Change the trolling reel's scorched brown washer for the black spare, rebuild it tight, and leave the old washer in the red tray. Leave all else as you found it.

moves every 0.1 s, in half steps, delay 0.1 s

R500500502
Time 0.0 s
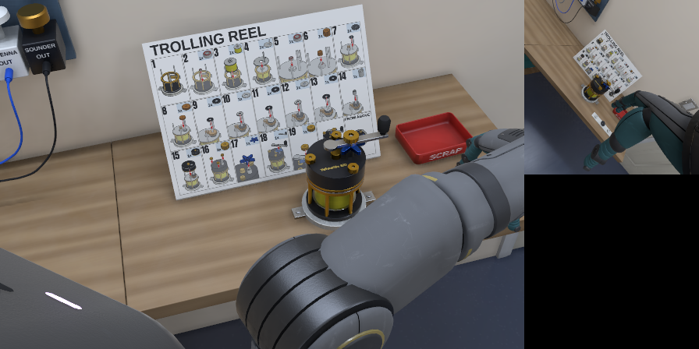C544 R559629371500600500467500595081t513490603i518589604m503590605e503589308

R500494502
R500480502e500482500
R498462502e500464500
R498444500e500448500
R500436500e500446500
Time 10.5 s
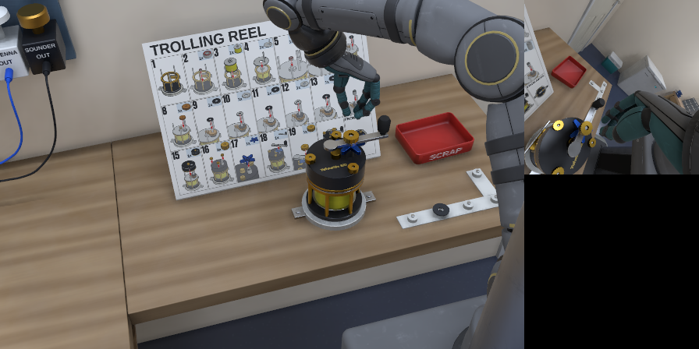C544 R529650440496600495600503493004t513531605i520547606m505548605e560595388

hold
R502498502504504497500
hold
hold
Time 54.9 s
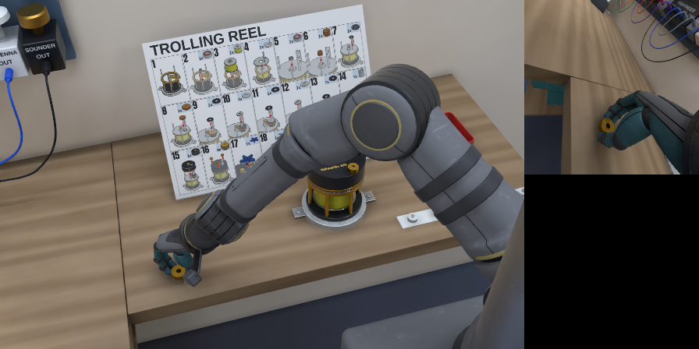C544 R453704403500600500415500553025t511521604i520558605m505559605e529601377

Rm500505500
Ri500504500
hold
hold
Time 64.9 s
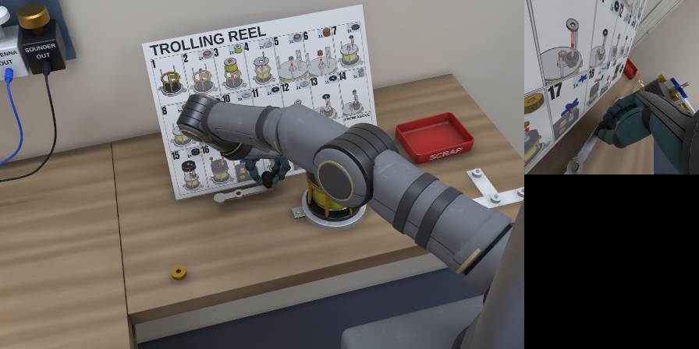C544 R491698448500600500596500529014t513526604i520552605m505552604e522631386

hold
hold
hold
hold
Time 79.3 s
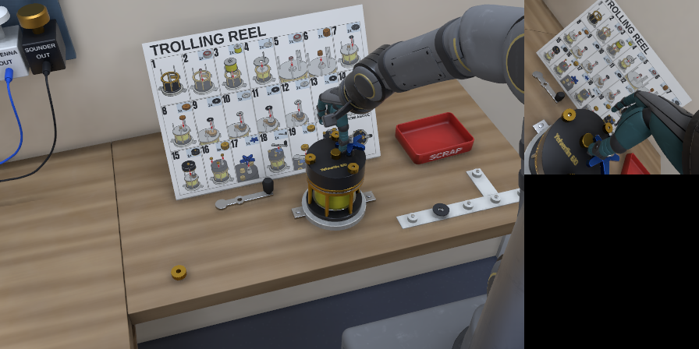C544 R524668445500600501461499592045t516501605i513581605m505537562e566577364

R543500518t498495499
R533500533t497495499
R521500543t496497499
R503498546t496499500
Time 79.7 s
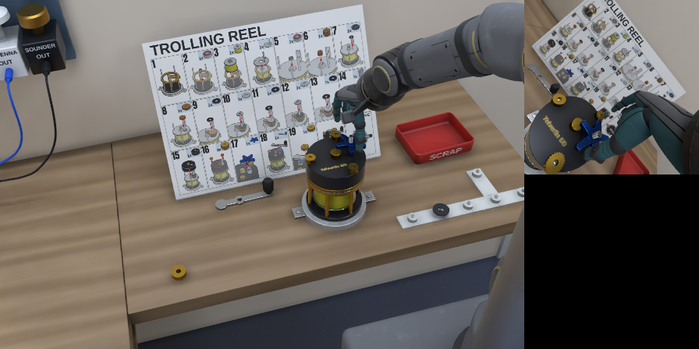C544 R529668449500600500461500592052t517494604i513581605m505537562e569578367

R486500545t496502500
R471498535t496504501
R459498522t497505501
R456498505t498506501
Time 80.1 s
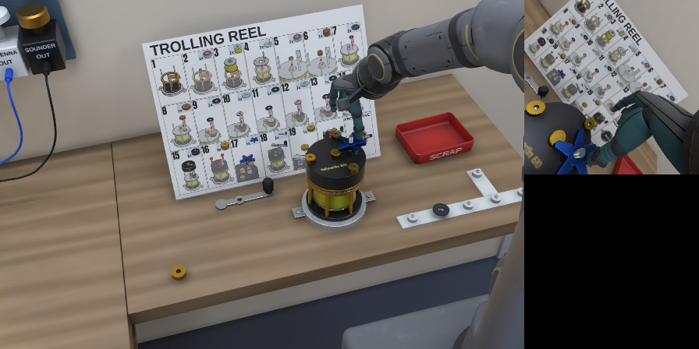C544 R526668456500600500461500592053t510494603i513581605m505537562e567581372

R455500486t501506501
R465500471t503505501
R478500459
R497498454t505500500
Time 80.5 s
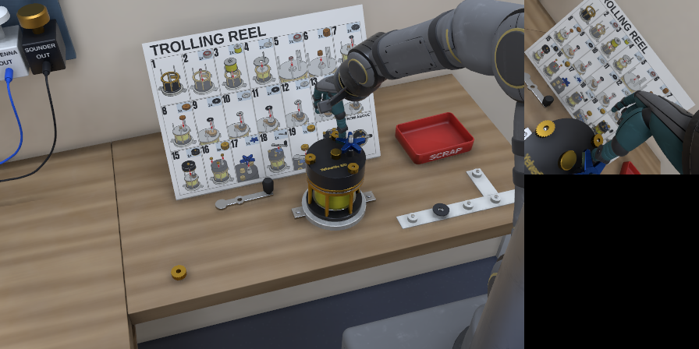C544 R520668452500600500461500592045t509502605i513581605m505537562e564580370

R514498455t505498500
R531498465t504497500
R541500478t503495500
R546500495t501494499
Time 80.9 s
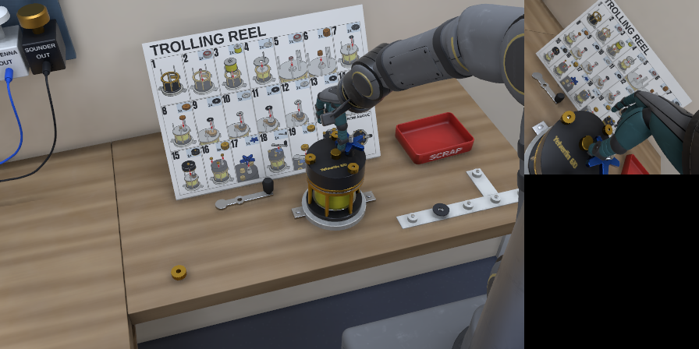C544 R523668446500600501461499592045t516501605i513581605m505537562e565577364

R546500511
R539500529t499496499
R526498541t498497500
R509498547
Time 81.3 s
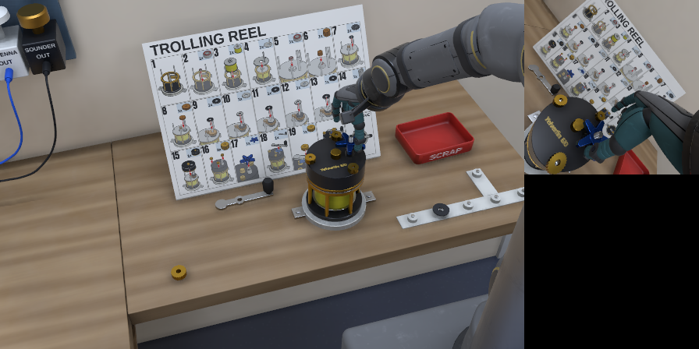C544 R529668449500600500461500592051t518495604i513581605m505537562e568578366

R491498546t497501500
R475500538t497504501
R463500526t498506501
R455500509t499507501
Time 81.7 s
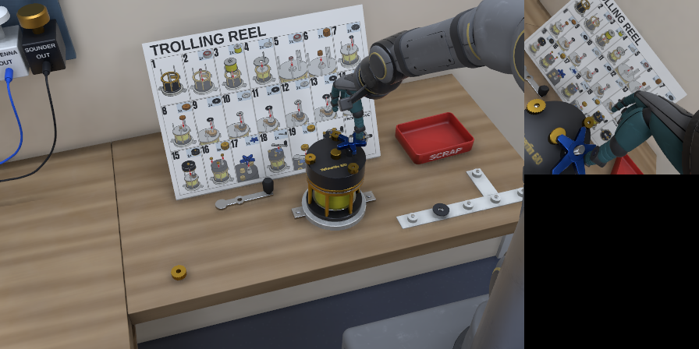C544 R528668455500600500461500592054t513493603i513581605m505537562e568580370

R454498493t501507501
R462500475t502506501
R472500464
R491500455
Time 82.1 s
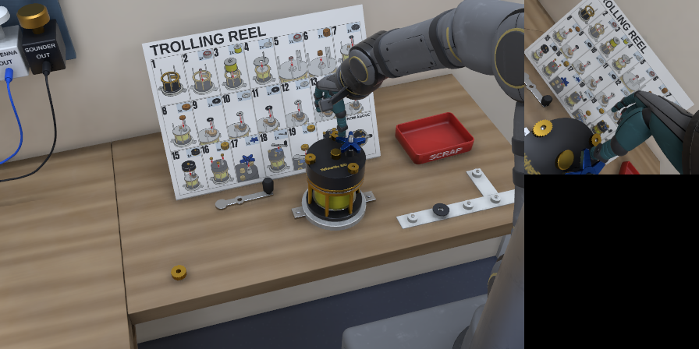C544 R520668454500600500461500592045t511501605i513581605m505537562e564581371

R507498454t503498500
R525498462
R538500472t503495500
R545500489t501495500
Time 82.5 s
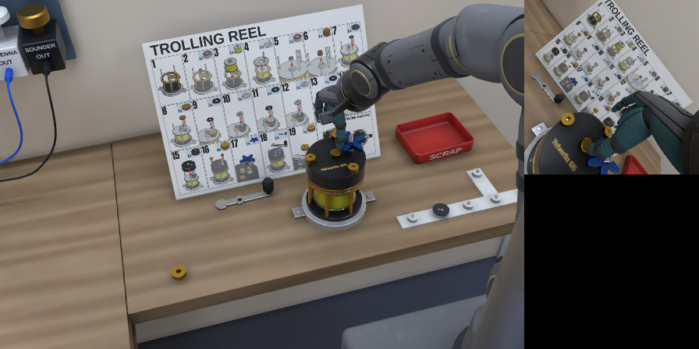C544 R522668446500600501461499592045t515501605i513581605m505537562e564577364

R545500503t499497500
R532500509t498499499
Rt498500499
R507498503
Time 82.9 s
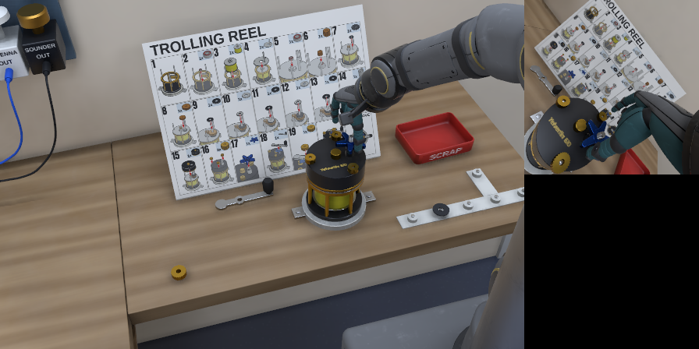C544 R528668446500600500461500592048t514498605i513581605m505537562e567577364

Rt499499500
hold
hold
R502500498t500504500i500497500
Rt500508501i500493501m500500499
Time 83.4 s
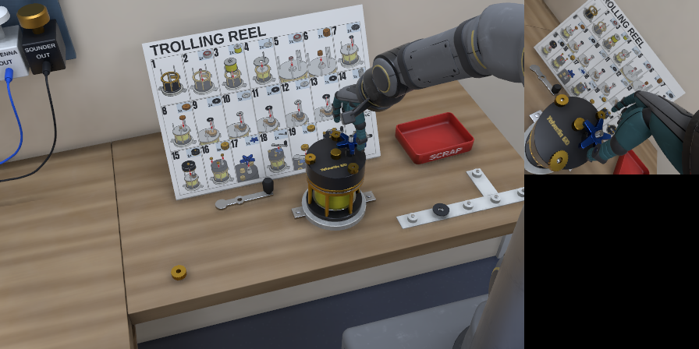C544 R528668446500600500461500592048t513498604i513580605m505537562e567577364

R503500495t500505500i500495500m500500501
R503500495i500496500m500500499
R503500493t500506500i500494500m500500498
R503500493t500502500i500497500m500500501
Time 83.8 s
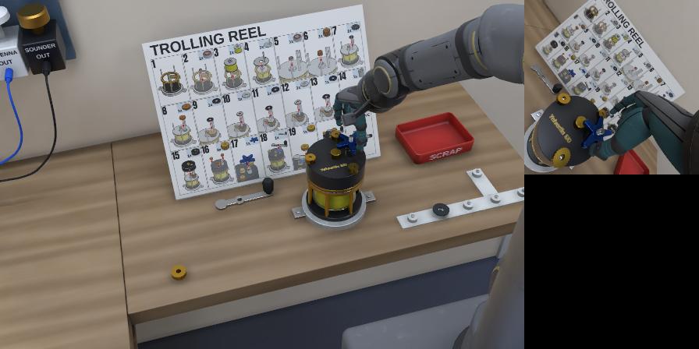C544 R529668445500600500461500592039t513504605i513574605m505537561e568577363

R503500493t500503500i500496500m500500501
R503500493t500502500i500496500
R503500493t500503500
R503498493t500503500i500495500
